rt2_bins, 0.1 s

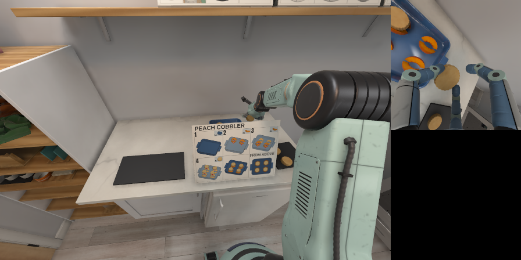R 666 -200 172, 61 -20 -76, 9 -94 32, 49, tips 0 -33 147, 27 15 147, -29 17 147. Base. Camera 52 202 656, 72 -7 -69, -9 -100 0

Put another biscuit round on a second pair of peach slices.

0 128 149 119 130 137 136 170 128 128 128 128 128 128 128 128 128 128 128 128
